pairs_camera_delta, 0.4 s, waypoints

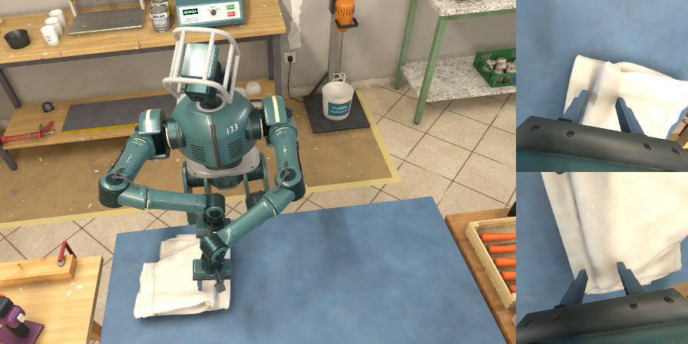R -155 250 1472, -12 71 70, -99 0 -16, 54. L -151 358 1366, -13 70 70, -99 -1 -17, 51. Base. Camera 1289, -6 -70 -72

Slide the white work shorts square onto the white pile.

R: position x=+2 y=+10 z=+9 | L: position x=+2 y=+9 z=+10 | base forward=+0 left=+0 turn_left=+0.0
